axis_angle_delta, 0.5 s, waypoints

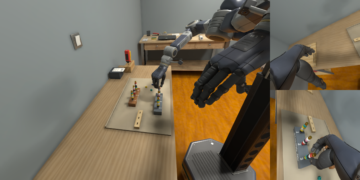R 422 -273 920, -1 -1 -100, 87 50 -2, 17, tips 15 31 124, 24 63 125, 6 62 125, -10 40 66, -22 39 59. L 443 229 1207, 0 0 -100, -100 0 0, 96, tips 15 12 123, 21 -106 124, 4 -106 125, -13 -107 122, -28 -104 102. Base. Camera 669 457 1402, -9 -83 -55, -98 15 -8

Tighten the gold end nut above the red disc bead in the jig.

right position: 0.2 -0.2 0.1; rotation: 0.02 0.00 1.00 36.2; thumb: -0.1 0.0 0.0; index: 0.0 0.0 0.0; middle: 0.0 -0.1 0.0; ring: 0.0 0.0 0.0; little: 0.0 0.0 0.0
left position: 0.0 0.0 0.0
base: 0.0 0.0 0.0
